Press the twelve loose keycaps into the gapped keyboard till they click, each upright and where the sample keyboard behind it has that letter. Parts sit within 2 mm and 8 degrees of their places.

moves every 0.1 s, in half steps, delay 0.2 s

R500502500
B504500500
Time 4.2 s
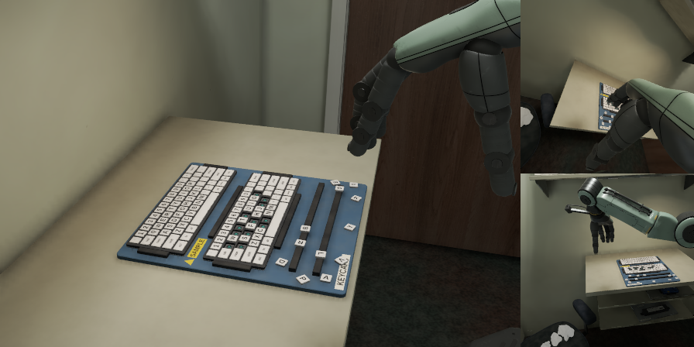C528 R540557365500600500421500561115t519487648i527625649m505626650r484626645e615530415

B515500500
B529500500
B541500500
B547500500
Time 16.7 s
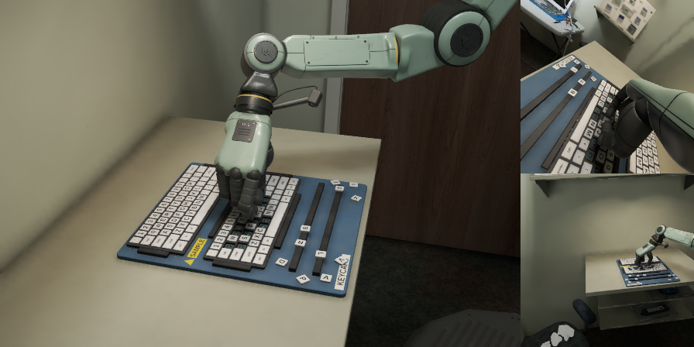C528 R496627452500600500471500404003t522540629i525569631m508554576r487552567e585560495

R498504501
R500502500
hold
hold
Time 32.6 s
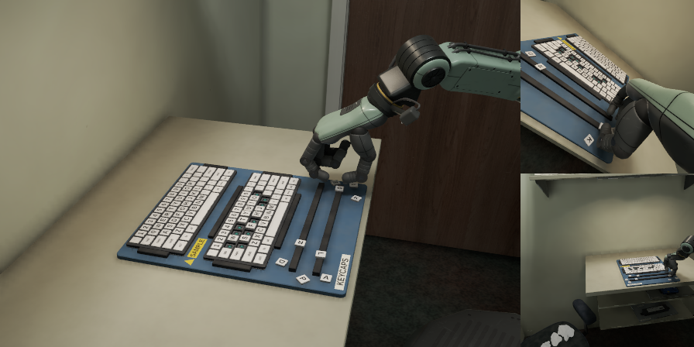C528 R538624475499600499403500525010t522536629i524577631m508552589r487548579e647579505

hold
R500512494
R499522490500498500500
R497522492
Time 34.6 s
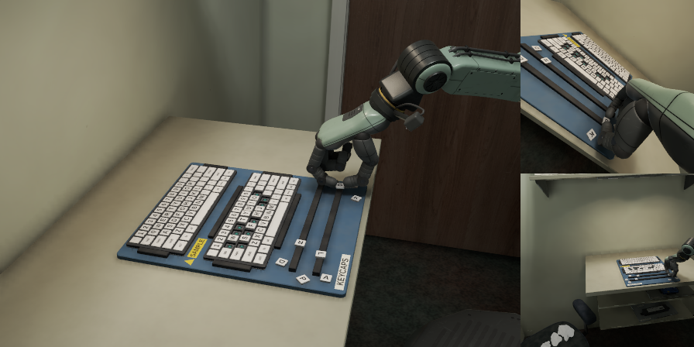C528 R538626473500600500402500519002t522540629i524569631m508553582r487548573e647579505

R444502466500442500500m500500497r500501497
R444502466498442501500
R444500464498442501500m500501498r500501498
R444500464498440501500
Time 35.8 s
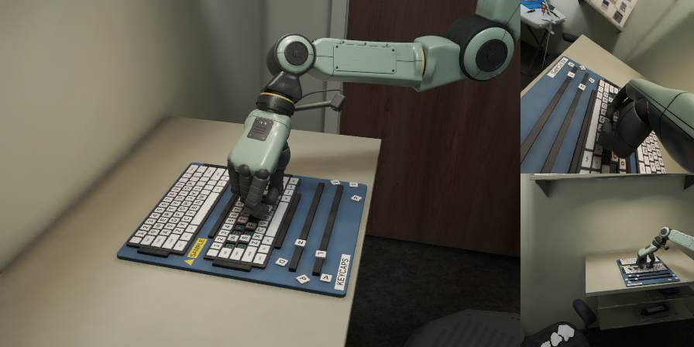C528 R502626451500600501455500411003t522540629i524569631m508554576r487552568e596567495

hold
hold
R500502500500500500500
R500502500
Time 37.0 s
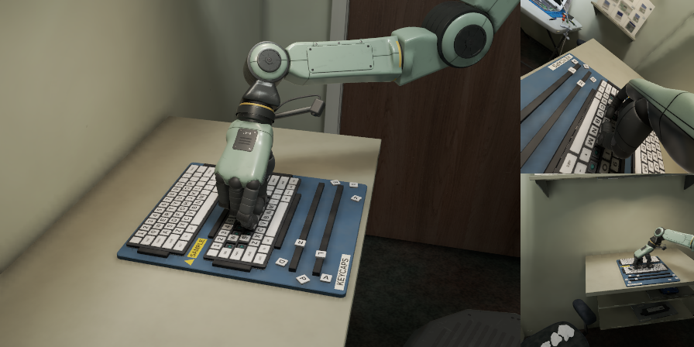C528 R499629448500600500467500406003t522540629i524569631m508554576r487552568e588562494

hold
Rt500498500i500502500
Rt500498500i500502500
Rt500498500i499503500
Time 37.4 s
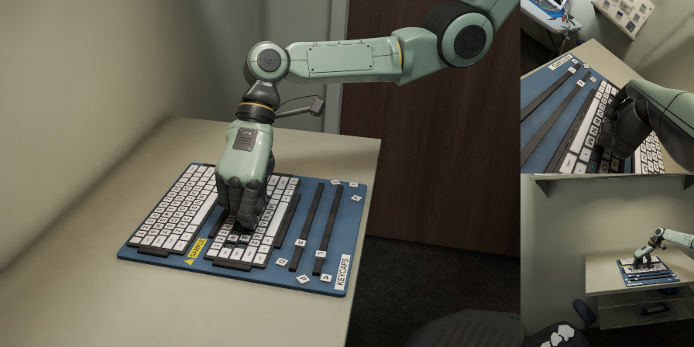C528 R499629448500600500467500406004t522539629i525569631m508554576r487552568e588562494

Rt500499500i499503500
Rt500501500
hold
hold
R500496500
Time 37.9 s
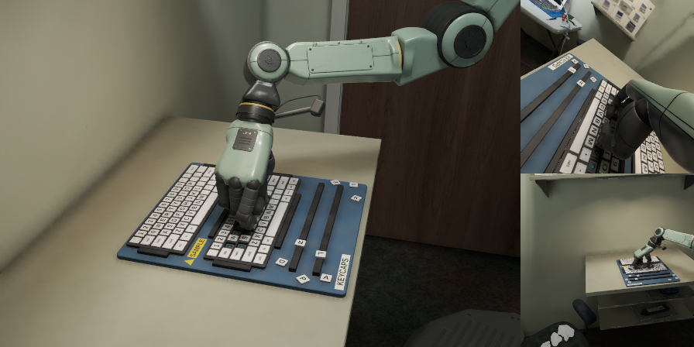C528 R499629448500600500467500406006t522538629i524573631m508554576r487552568e588562494

R503490497t500499500i500502501
R519484481t500497500i499505500m500499505r500498505
R539482459500502500500t500498500m500498509r500499506
R563488437i500502499m500498509r500499506
R574496425m500500507r500499506
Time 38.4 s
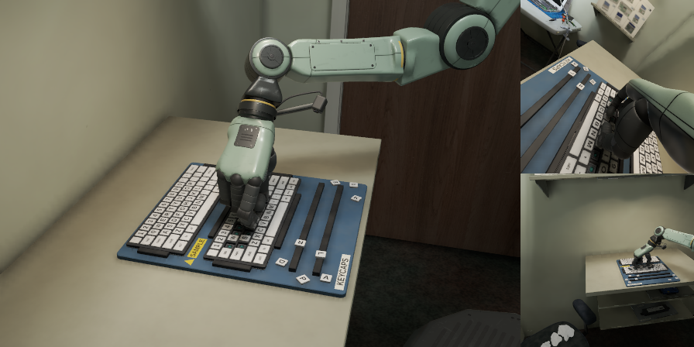C528 R500626447500600500467500406008t522537629i524575632m508554577r487551569e590563493

R560502440m500501505r500498505
R535504465r500498505
R514504485499502498500
hold
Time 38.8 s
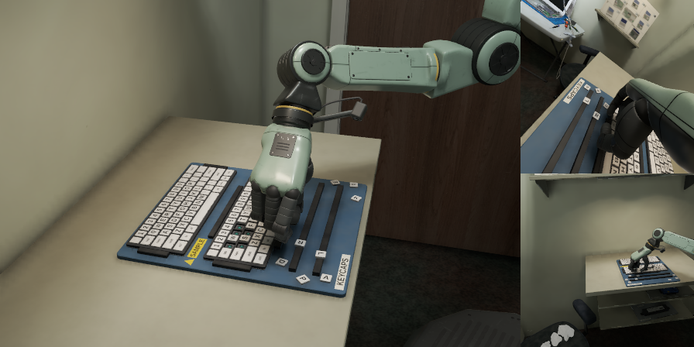C528 R514625433499600500466500406010t522536629i524577631m508552587r487549577e601569490

hold
R506510498498498501500
R511520496
R508522497
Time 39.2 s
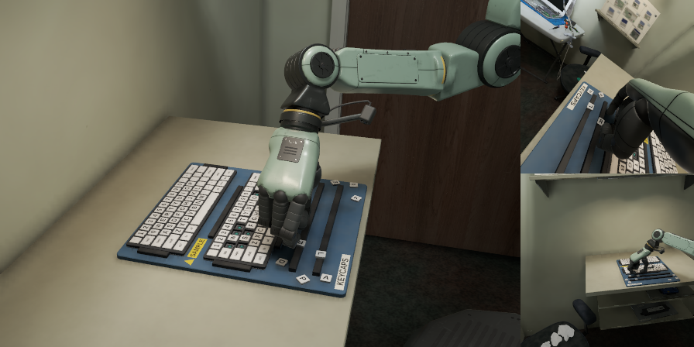C528 R516625431500600500465500406010t522536629i524577631m508553589r487548580e603570489

R502514499t500501500i500498500
R500510500t500505500i500495500
hold
Ri500495500
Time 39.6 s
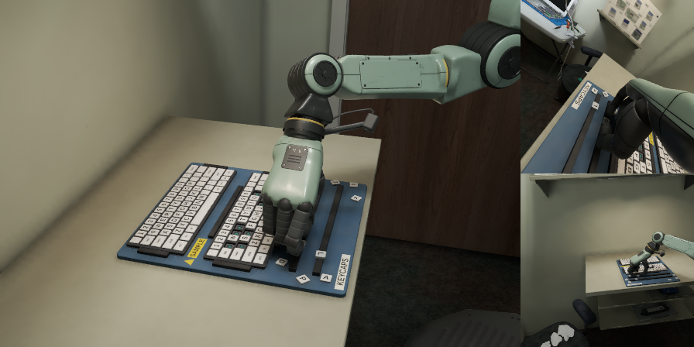C528 R517628430500600500466500406010t522536629i524576631m508553589r487548580e604570489

Ri500495500
Ri501495500
Rt500498500i500499500
Rt500501499i500498499r500500499
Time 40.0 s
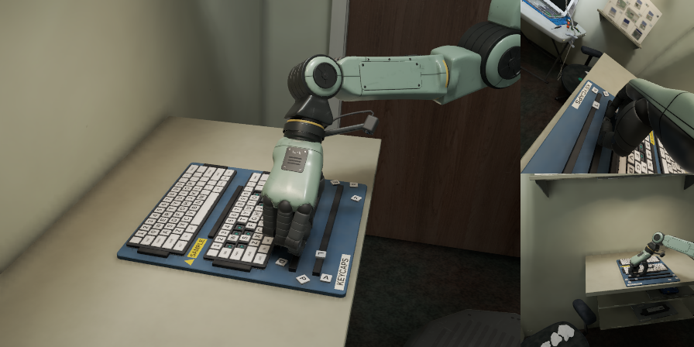C528 R517629430500600500466499406002t522541629i524570631m508553589r487548580e604570489

Rt501503498i501497498m500500497r500500497
Rt501507498i501493497m500500496r500500496
R500496500
R498488501500502500500m500500496r500500496
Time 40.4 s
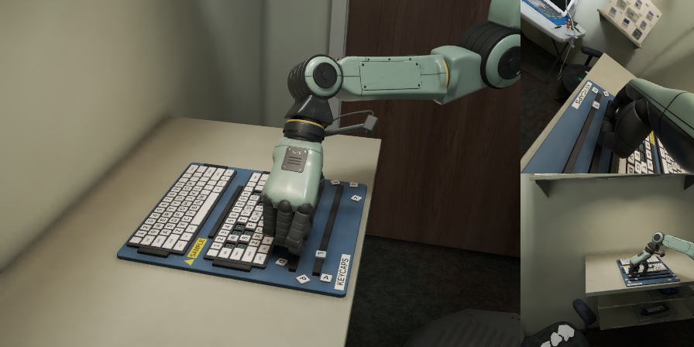C528 R517629430500600500466500406002t522540629i524569631m508553588r487548579e604570489

R491484505500516500500t501507497m500500496
R482484510500532500500t501507496m500500496r500500497
R474492517500548500500m500500496r500501497
R467498522500562500500
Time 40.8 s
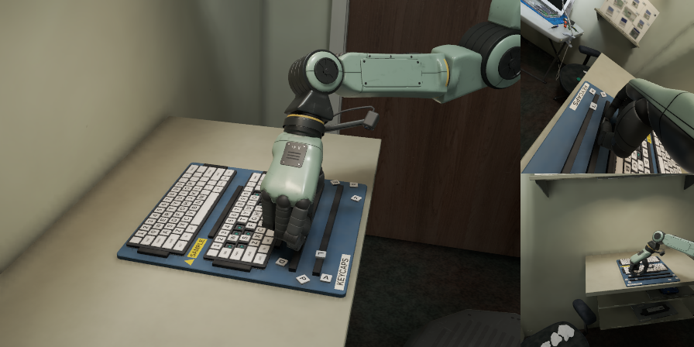C528 R516626431500600500458500409002t522540630i524568631m508553582r487548573e606571490

R463502521500566500500m500500497r500501497
R463502521501564502500m500500497r500501497
R465502520501562502500
R466502520501560502500m500501498r500501498
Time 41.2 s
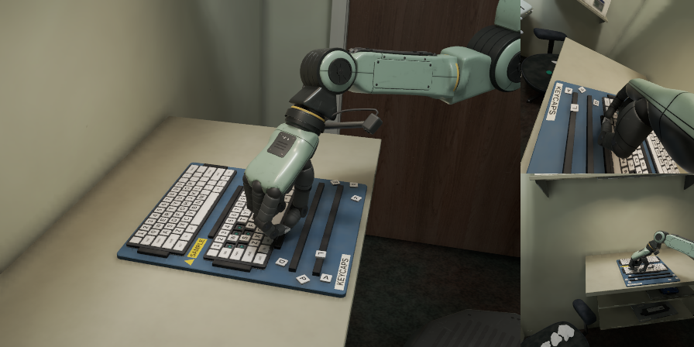C528 R510625435501600499426500433002t522540629i524568631m508553579r487549570e608572490

R466502520503560501500
R465502520503562501500
R465504520503564501500
R465508520501564502500
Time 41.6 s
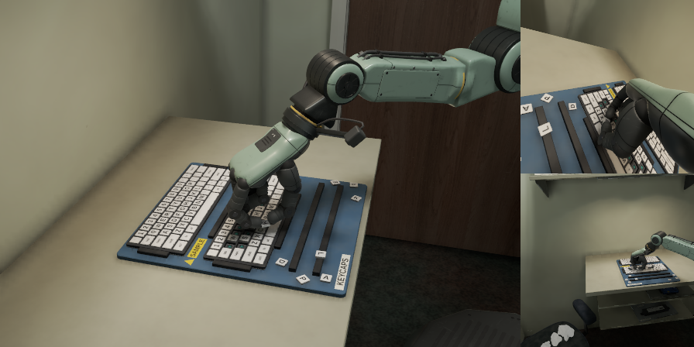C528 R502625440500600499404500473003t522540629i524568631m508554576r487551568e608572488

R470512516500554500500
R479518511502536499500
R490516508503520501500
R497508503
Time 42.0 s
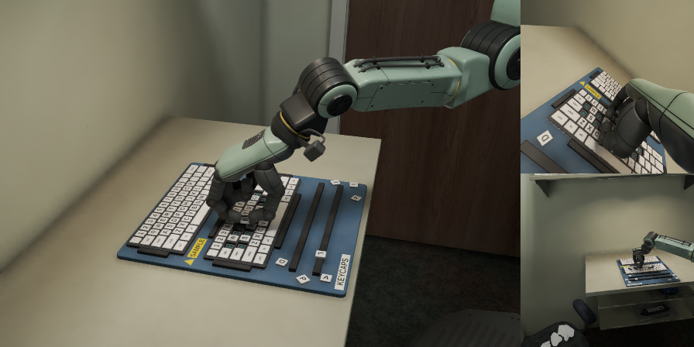C528 R494626444500600499402500519003t522540629i524568631m508554576r487551567e602568482

hold
R500502500
hold
R500506500
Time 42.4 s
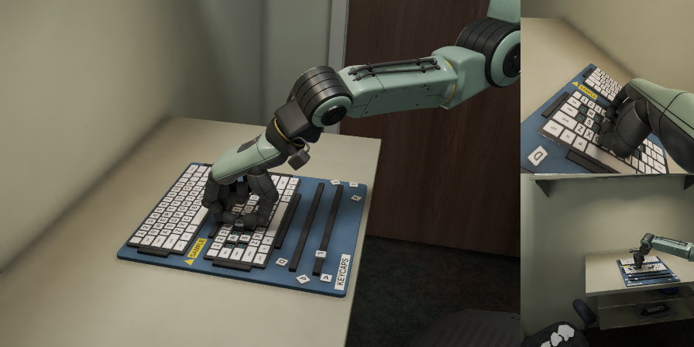C528 R493628445499600500404499527003t522540629i524568631m508554576r487551567e600567481

R498508501500502500500
hold
R498504501
Rt500504498i500497498r500501500
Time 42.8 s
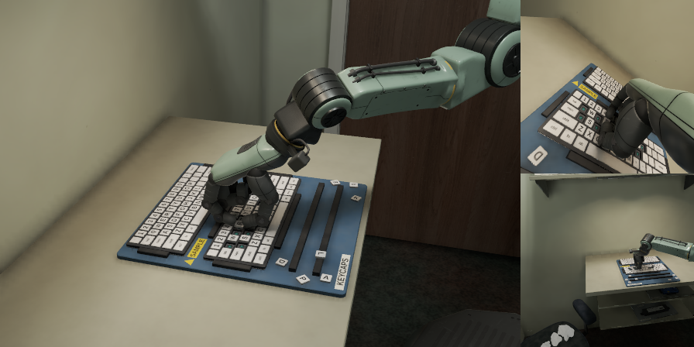C528 R493629445499600500404499528003t522540629i524568631m508554576r487551567e600566480

Rt500501500i500500501r500500499
Rt500499500i500501500r500499500
Rr500499500
Rt501498500i500502500
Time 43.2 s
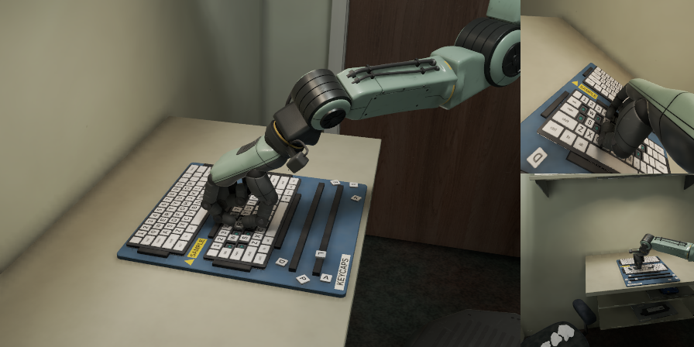C528 R493629445499600500404499528003t522539629i524568631m508554576r487551567e599566480

Rt500498500i499502500
Rt500498500i499504500
Rt500499500
Rt500501500
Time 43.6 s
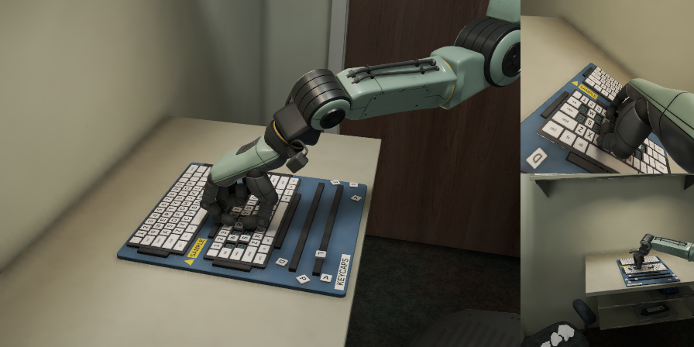C528 R492629445499600500404499528006t522537629i524570631m508554576r487550567e599566480

Rt500501500
hold
Ri500499500
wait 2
R500496500
R503490497t500499500i500502500
R514484485500504500500t500497500i499506500m500499506r500499505
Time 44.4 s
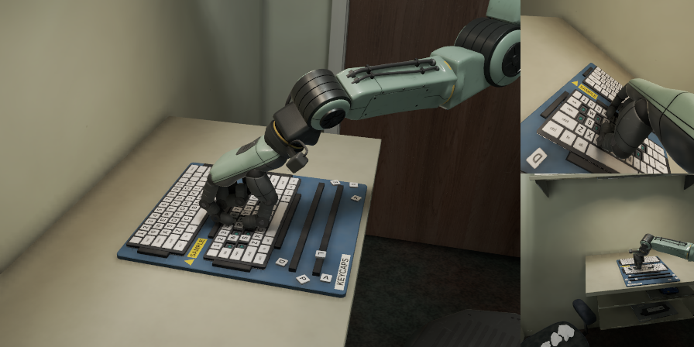C528 R492629445499600500404499528006t522538629i524572631m508554576r487550567e599566480

R527482468501510502500m500498509r500499506
R544488443501518504500m500498509r500499507
R561498423503524503500m499500507r500499507
R568502412503526503500m499501505r500499506
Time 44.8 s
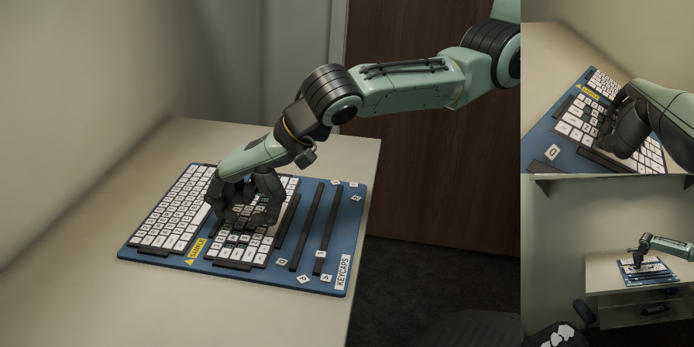C528 R497625440498600500406498533010t522535629i523577631m508552583r487549572e601567479

R568502414503524503500r500500504
R561504423503522503500m500500502
R551506432501520504500r500500501
R537510454501514502500
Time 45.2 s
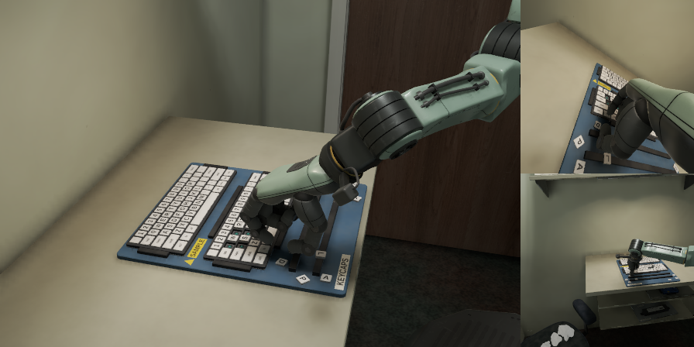C528 R511625421495600503414494550012t522535629i523578631m508553589r487548579e605565469

R521510474502508499500
R509508489
hold
hold
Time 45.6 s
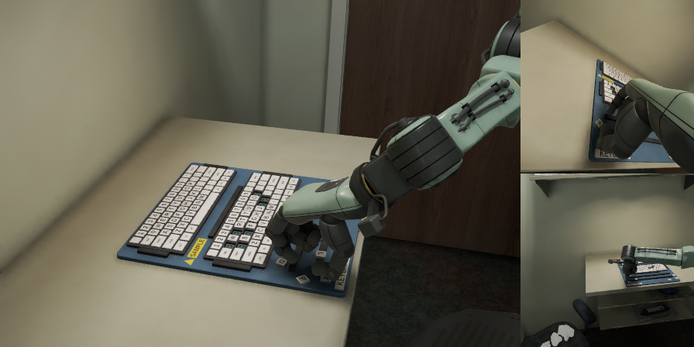C528 R518626413494600505419492558012t522535629i523578631m508552589r487548580e605562460

hold
R495516497497500499500
R491530497
R491526499
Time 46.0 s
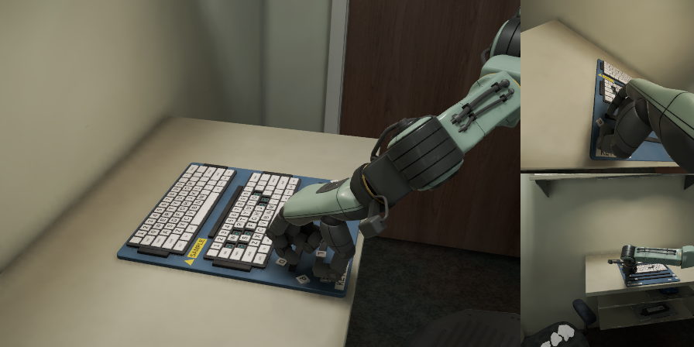C528 R518627412494600504419493558012t522535629i523578631m508552589r487548580e605561460

R497516499t500502500i500498500
R500514500t500505500i500496501
R502514499
R501516497i500496501
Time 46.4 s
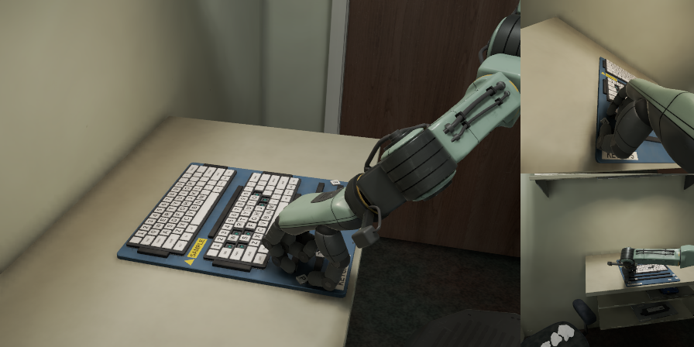C528 R517630412494600504419493558010t522535629i524577630m508552589r487548580e604560459

Rt500502499i500496501
Ri500496501
Rt500501500i500496501
Rt500502500i500495500
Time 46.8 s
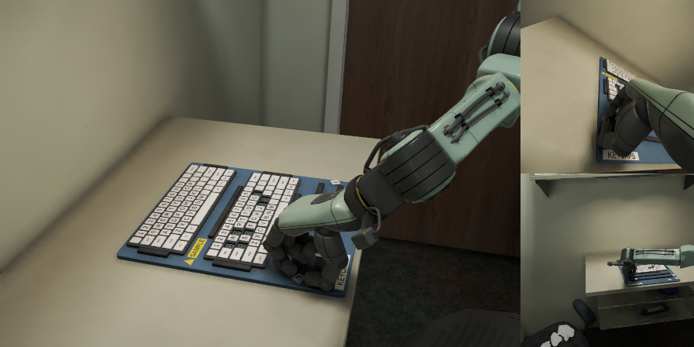C528 R517631412494600504419493558003t522540629i524572630m508552589r487548580e603560458

Rt501503501i501495500
R503508503t501499500i500499499
Rt501501499i501497498m500500499r500500499
R499502498500500500500t501504498i501495497m500500496r500500497
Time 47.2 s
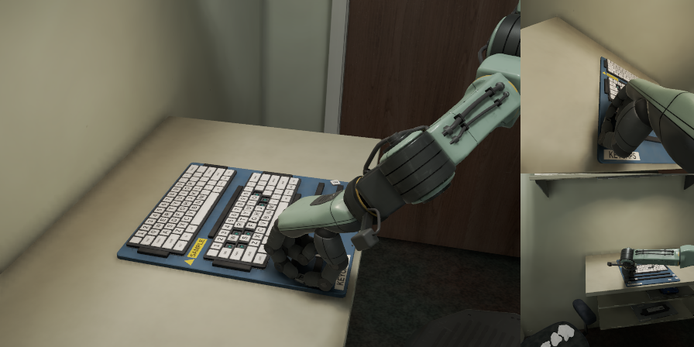C528 R517631412494600503419493558001t522541629i524570631m508552589r487548580e603560458

Rr500500496
Rt501505498i501494498m500500496
Rt501506497m500500496r500500496
Rt500505498m500500497
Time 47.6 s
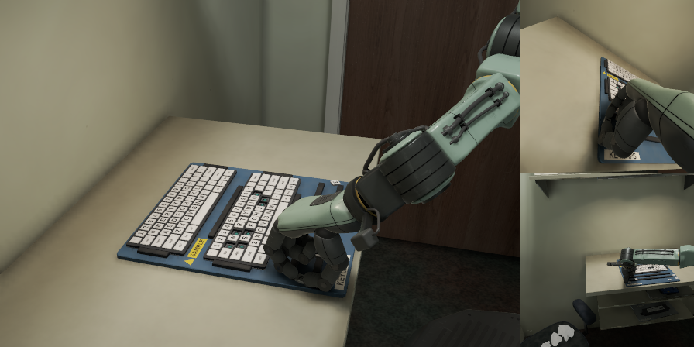C528 R517631412494600503419493558002t522540628i525570631m508552585r487548576e603560458

Rt500502499i500498499m500500501r500500499
Rt500499500i500500499m500500503r500500502
Ri500501499r500500503
Rt500499500i500502500
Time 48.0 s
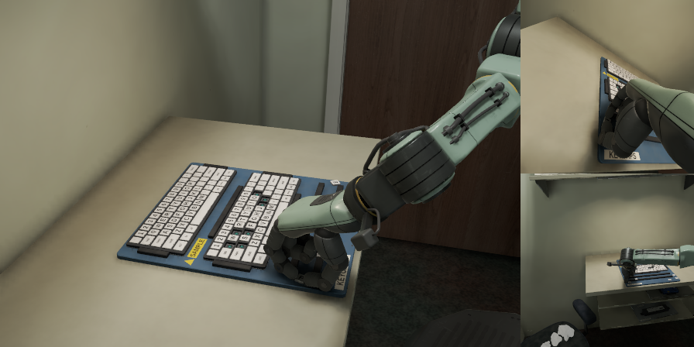C528 R517631412494600503419493558002t522540628i525570631m508552584r487548574e603560458

Rt500498500i500503500
Rt500495500i499506500m500500502r500500502
Ri499506500m500500503r500500503
Rm500500503
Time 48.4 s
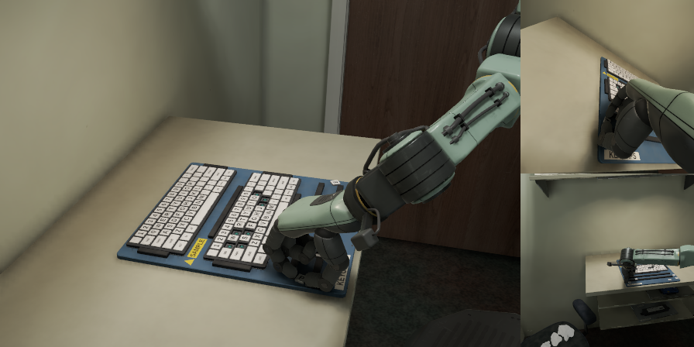C528 R517631412494600503419493558004t522539628i525572631m508552586r487548576e603560458

hold
Rm500500501r500500501
R501500502
R503498503
R503492503
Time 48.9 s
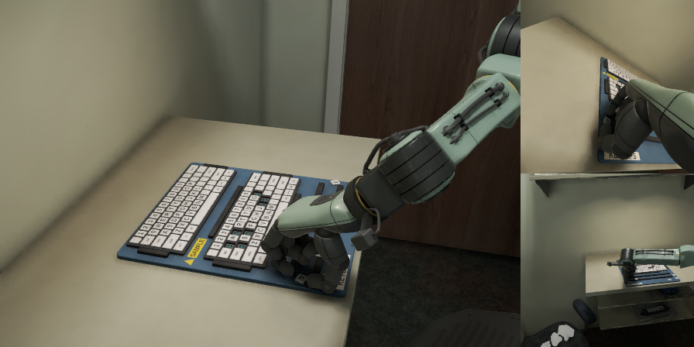C528 R517631412494600503419493558011t522535628i524577631m508552589r487548579e603560458

R503486501
R501488502i499501500
R500496500
hold
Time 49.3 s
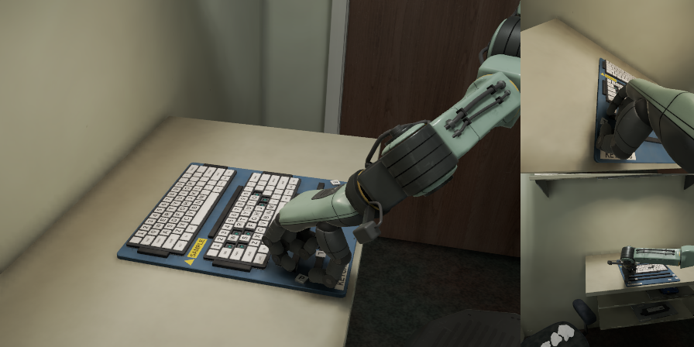C528 R517628412494600503419493558011t522535628i524577631m508552589r487548580e604561460

hold
R501492502498498494500t500501500i500499500
R501482504495498491500i500498499
R502492506496498493500t501504499i501496498m500500497r500501497
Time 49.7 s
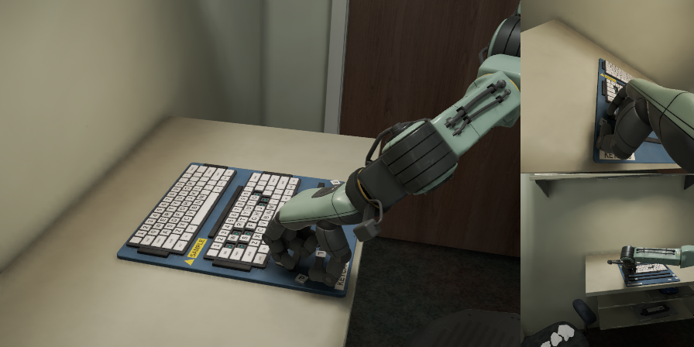C528 R517628412495600503419494558011t522535628i523578631m508552589r487548580e604561459

R502506506498498494500t500501500i500499500m500500501r500501500
R501508502499498496500m500500501r500500501
hold
hold
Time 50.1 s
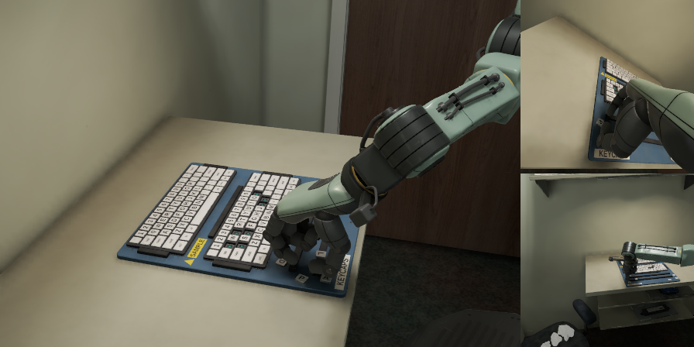C528 R518627413500600500418500557008t523537628i524576630m508552588r487549578e604561461

hold
R498512494
R496522489
R497522491
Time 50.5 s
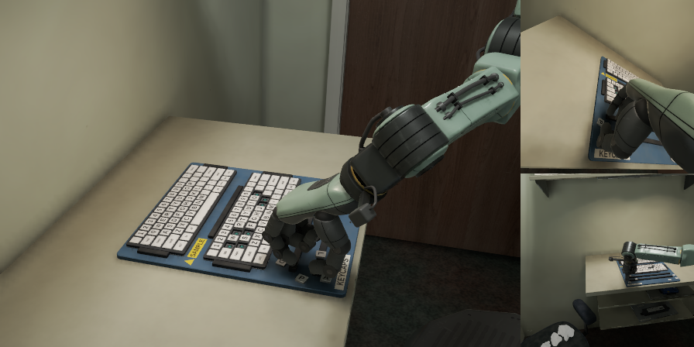C528 R518627413500600500417500556009t522537628i523576631m508552589r487548580e604561461

R497514497499500503500t500501500i500498500
R498508501t500504500i501495500
R501506502
Ri501495500
